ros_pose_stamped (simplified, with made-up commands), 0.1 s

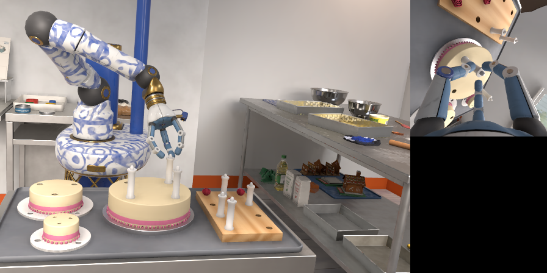R 423 271 163, 52 34 -78, 84 -3 55, 29, tips 0 -16 147, 14 8 147, -31 18 146. Base. Camera 1620 208 480, -97 12 -21, 11 99 9
pose: {position: {x: 0.4233, y: 0.2708, z: 0.1626}, orientation: {x: 0.642, y: 0.692, z: 0.319, w: 0.082}}
gripper: {position: 0.0288}
thumb: {thumb_x: 0.0000, thumb_y: -0.0155, thumb_z: 0.1466}
index: {index_x: 0.0137, index_y: 0.0079, index_z: 0.1467}
middle: {middle_x: -0.0312, middle_y: 0.0178, middle_z: 0.1463}
base: {forward: 0.0000, left: 0.0000, turn_left: 0.000}

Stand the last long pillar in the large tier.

pose: {position: {x: 0.4552, y: 0.3036, z: 0.1637}, orientation: {x: 0.668, y: 0.669, z: 0.313, w: 0.090}}
gripper: {position: 0.0285}
thumb: {thumb_x: 0.0000, thumb_y: -0.0162, thumb_z: 0.1469}
index: {index_x: 0.0133, index_y: 0.0078, index_z: 0.1470}
middle: {middle_x: -0.0311, middle_y: 0.0177, middle_z: 0.1463}
base: {forward: -0.0001, left: 0.0002, turn_left: 0.000}
